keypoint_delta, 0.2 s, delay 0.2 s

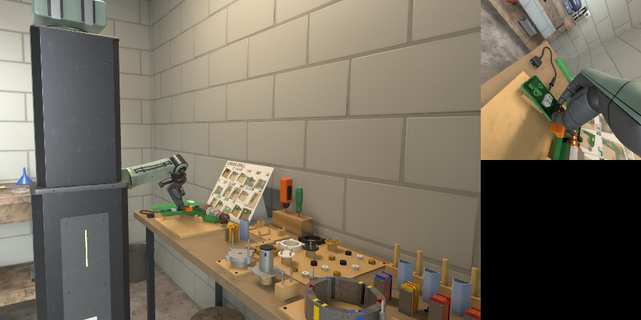R -291 364 1579, 27 94 23, -53 -6 85, 10, tips 20 36 148, 21 75 150, 8 54 76, -14 52 68. Base. Camera 431, 0 9 100, 100 -1 0

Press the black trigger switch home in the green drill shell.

R499500500495498510506499493t503519495i503483494m500499501r500500500 B500500500
